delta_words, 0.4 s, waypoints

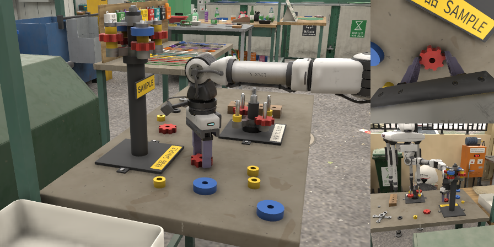R 40 399 891, 1 100 0, -32 1 95, 55. Base. Camera 1265, 0 33 94, 100 0 0

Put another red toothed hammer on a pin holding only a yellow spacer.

R right 10 up 37 away 18 cw 5 close 12 B500500500
